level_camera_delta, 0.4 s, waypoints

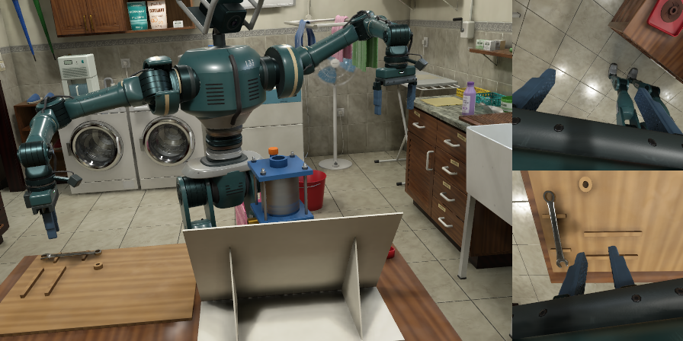R -558 502 1072, 1 100 0, 27 0 -96, 30. L 396 295 1357, 0 100 0, -91 0 -41, 110. Base. Camera 1463, -2 33 95, 100 6 0

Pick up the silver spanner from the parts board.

R476510495499505501500 L500500500 B500500500
